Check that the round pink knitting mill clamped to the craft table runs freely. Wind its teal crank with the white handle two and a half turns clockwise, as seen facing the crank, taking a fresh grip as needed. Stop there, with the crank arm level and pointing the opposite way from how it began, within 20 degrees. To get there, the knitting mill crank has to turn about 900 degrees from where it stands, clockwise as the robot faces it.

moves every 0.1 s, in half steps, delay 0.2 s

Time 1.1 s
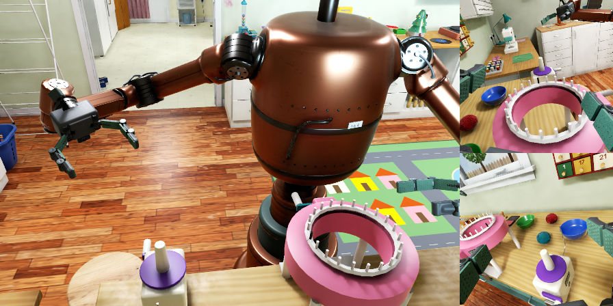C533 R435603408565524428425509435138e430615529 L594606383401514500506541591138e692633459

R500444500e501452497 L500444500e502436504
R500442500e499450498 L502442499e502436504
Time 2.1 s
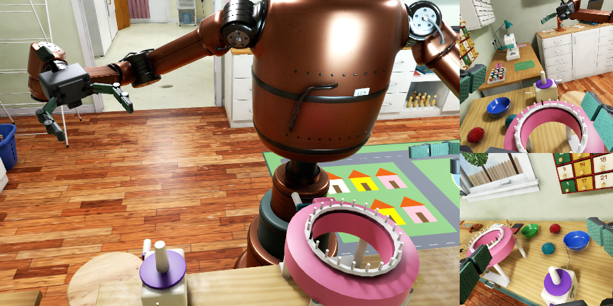C533 R435580408565524428425509435138e430595528 L594584383401514500506541591138e693608459

R500440500e501444497 L500438500e503436501
R500442500e501446497 L500442500e503436501
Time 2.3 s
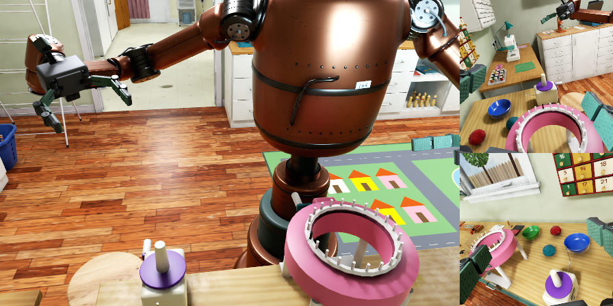C533 R435576408565524428425509435138e430591527 L594579383401514500506541591138e693603460

R500440500e501446497 L500442500e503438501
R500442500e501448497 L500444500e503440501
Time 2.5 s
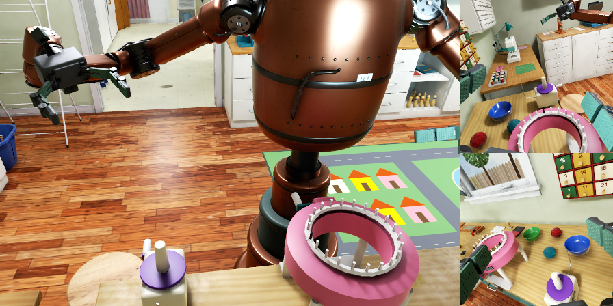C533 R435571408565524428425509435138e430587527 L594574383401514500506541591138e693598460

R500444500e501448497 L501444502e503440501
R500444500e501450497 L501446502e503440501
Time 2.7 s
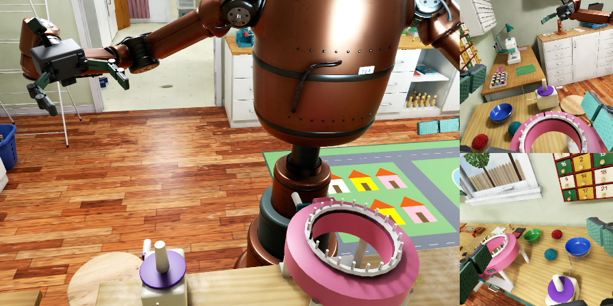C533 R435566408565524428425509435138e430583527 L594570383401514500506541591138e693593460

R500446500e503450496 L503448501e504442503
R500452500e504454498 L502454499e502444504
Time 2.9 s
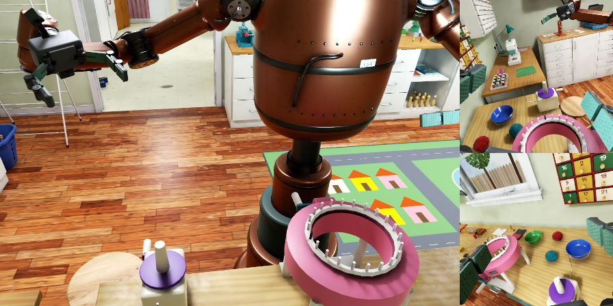C533 R435562408565524428425509435138e430579527 L594565383401514500506541591138e693588460

R500462500e505460497 L502464499e500452504
R500476500 L500476500e502466504
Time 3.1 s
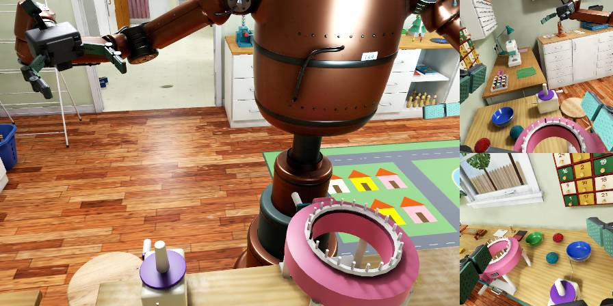C533 R435558408565524428425509435138e430575527 L594561383401514500506541591138e693583460

hold
hold
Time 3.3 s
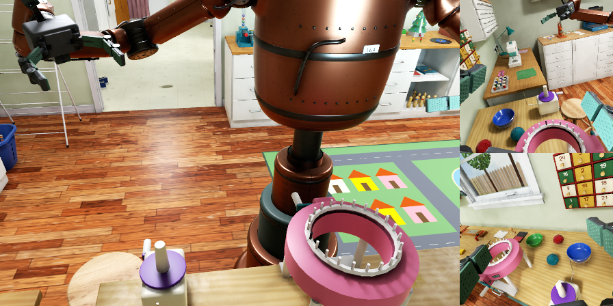C533 R435554408565524428425509435138e430571526 L594558383401514500506541591138e693579460

hold
R523502502508502498460
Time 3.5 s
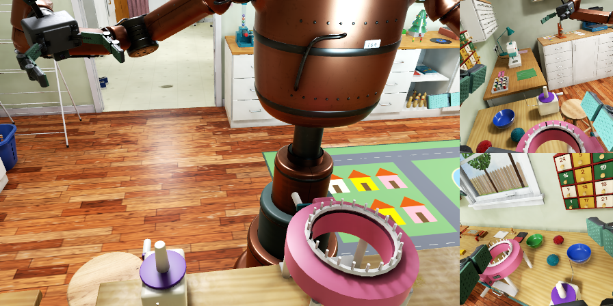C533 R435553408565524428425509435138e431569526 L594557383401514500506541591138e693577460

R547508502516504497460
R582518505529506495460
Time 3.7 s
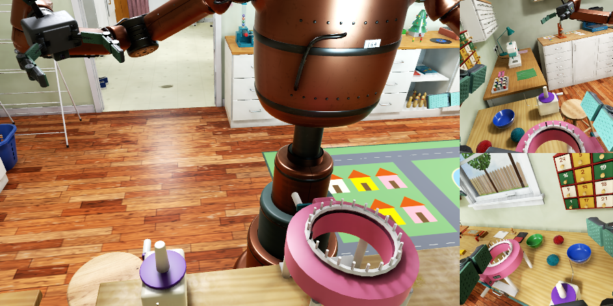C533 R435553408565524428425509435138e431569526 L594557383401514500506541591138e694577460

R607524507537510494460
R623532512543510493460
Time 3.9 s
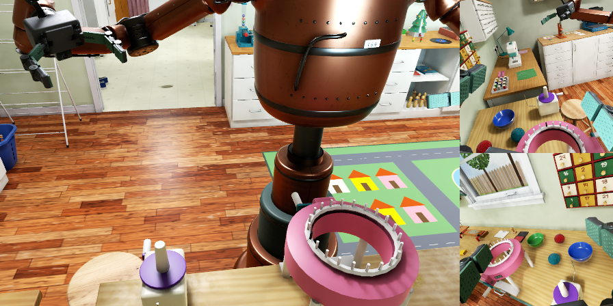C533 R437554408565526429424512436133e431569528 L594557383401514500506541591138e694577460

R629538516545510492460
R631544520543510493460
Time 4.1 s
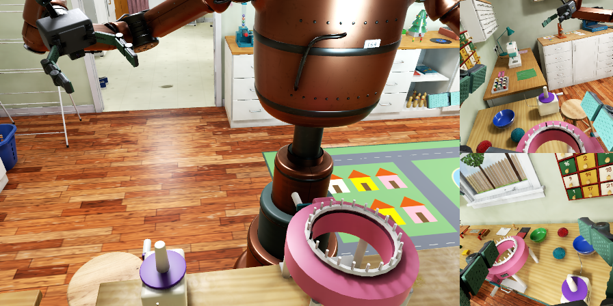C533 R445555408564531430423518439117e431567531 L594556383401514500506541591138e694577460

R630550522542510491460
R631558524540510492460
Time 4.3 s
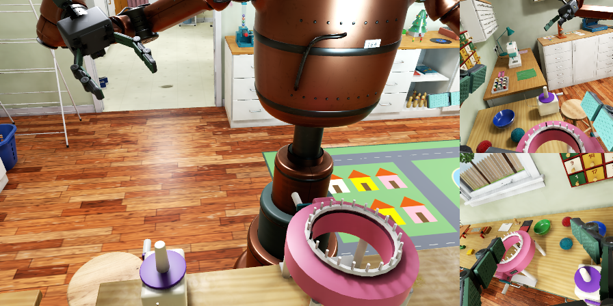C533 R455558409562539432422527444099e430562534 L594556383401514500506541591138e694577460

R628562528539510493500
R625568531537508494500
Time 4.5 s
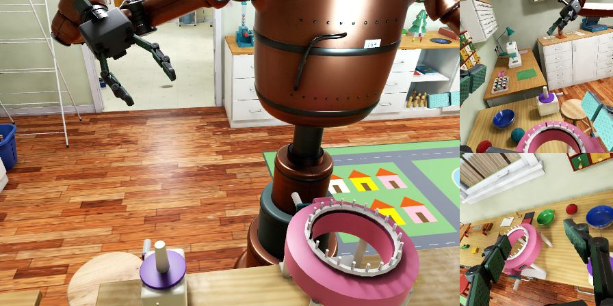C533 R465562411561545435421535450080e429558537 L594556383401514500506541591138e694577460

R623574535535508494500
R618580535532506494500
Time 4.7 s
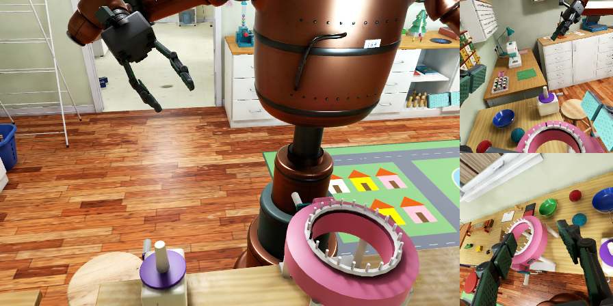C533 R475567412560551438420542457062e427553537 L594556383401514500506541591138e694577460

R615584536531506494500
R608590537528506493500e473456448
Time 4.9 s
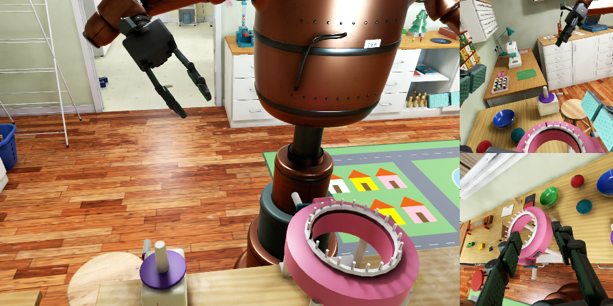C533 R485572415560556442420547463050e425549537 L594556383401514500506541591138e694577460

R604594537526506494500e473464438
R599600537522504496500e476480430
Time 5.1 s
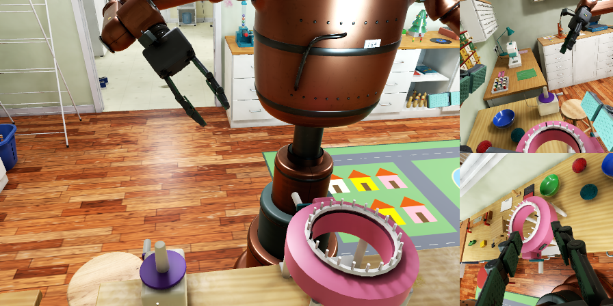C533 R494579418559560446420551469050e423546534 L594556383401514500506541591138e694577460

R595604537521504497500e482504424
R590608537519504498500e493538428
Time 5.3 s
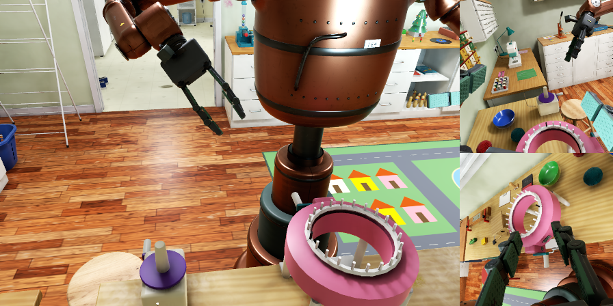C533 R503586420559562449420555474050e421542530 L594556383401514500506541591138e694577460

R586612537517504499500
R581616535514502498500
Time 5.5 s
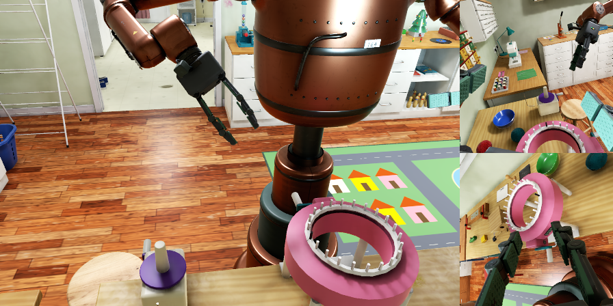C533 R511594423560564452421557478050e419542524 L594556383401514500506541591138e694577460

R578618534514502498500
R575620533513502498500
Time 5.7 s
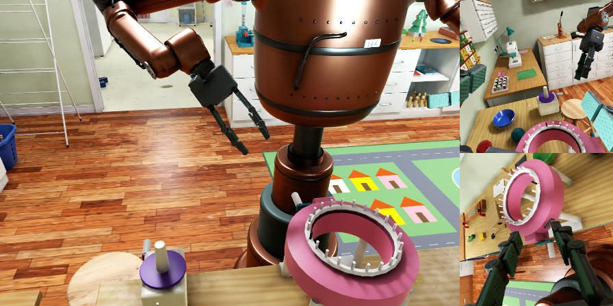C533 R518603426559566454421559482050e419546519 L594557383401514500506541591138e694577460

R573622532511502499500
R567622530509500500500
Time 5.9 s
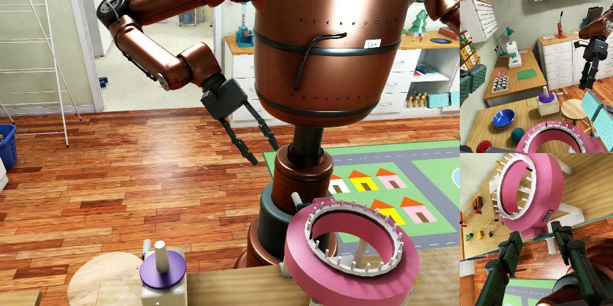C533 R524612429560567456421560485050e422556518 L594556383401514500506541591138e694577460

R559616527506500499500
R549600523
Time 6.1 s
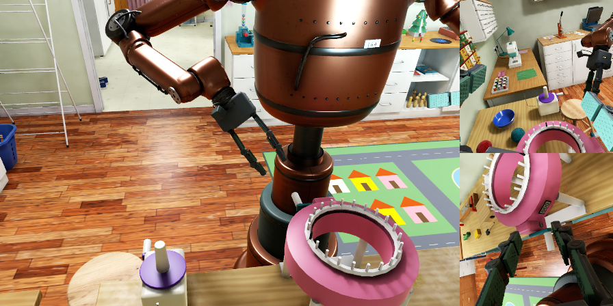C533 R529622431560568458422561487050e427566518 L594556383401514500506541591138e694577460

R537578518504500500500e539550508
R523548511
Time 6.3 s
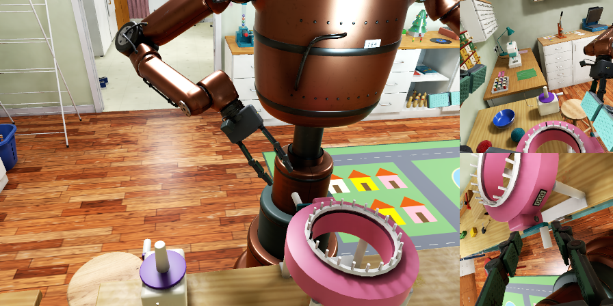C533 R535632433560569459422561488050e432574520 L594556383401514500506541591138e694577460

hold
R504510503
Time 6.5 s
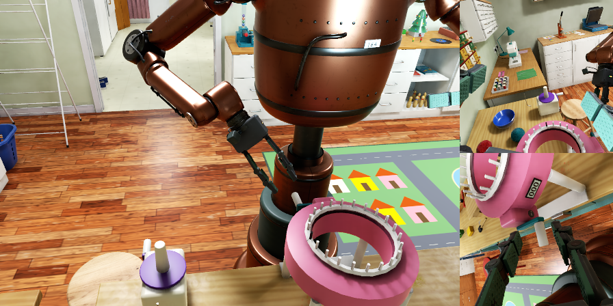C533 R538639435560569459422562489050e436579521 L594556383401514500506541591138e694577460

hold
hold
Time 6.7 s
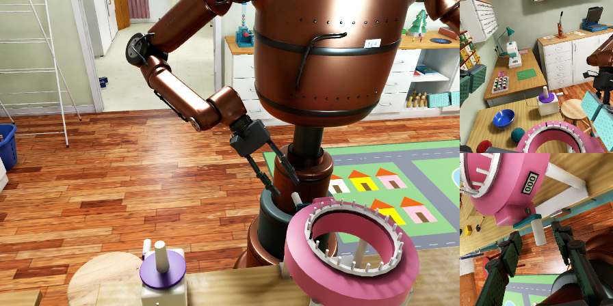C533 R539642436560569460422561489050e437581521 L594556383401514500506541591138e694577460

hold
R516516497
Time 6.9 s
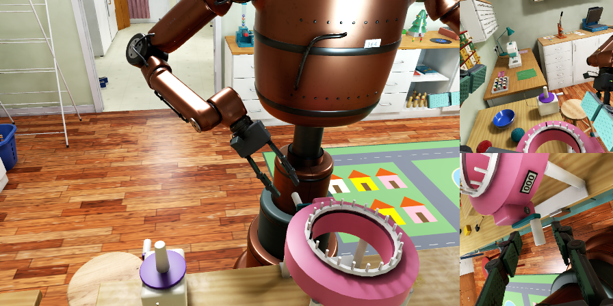C533 R539642436560570460422561490050e437581521 L594556383401514500506541591138e694577460

R532532494500500500492
R543544488
